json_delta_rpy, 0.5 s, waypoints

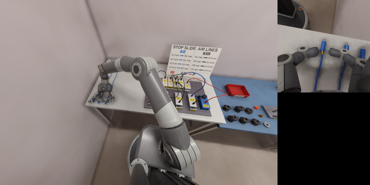R 306 529 828, -58 -4 -81, -19 98 8, 23, tips 0 -24 157, 30 125 157, 0 22 160, -30 125 157. Base. Head 13 57. Camera 8 172 1545, 53 12 -84, 22 -98 0

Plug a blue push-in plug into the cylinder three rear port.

{"arm": {"position": {"x": 0.2, "y": -0.7, "z": -1.3}, "rotation": {"roll": -0.4, "pitch": -0.2, "yaw": 0.4}, "grip": 0.09, "thumb": {"thumb_x": 0.0, "thumb_y": 4.4, "thumb_z": 0.2}, "index": {"index_x": 0.0, "index_y": -0.2, "index_z": 0.2}, "middle": {"middle_x": 0.0, "middle_y": -5.0, "middle_z": 0.0}, "ring": {"ring_x": 0.0, "ring_y": -0.2, "ring_z": 0.2}}, "base": {"forward": -0.1, "left": 0.0, "turn_left": 0.0}}
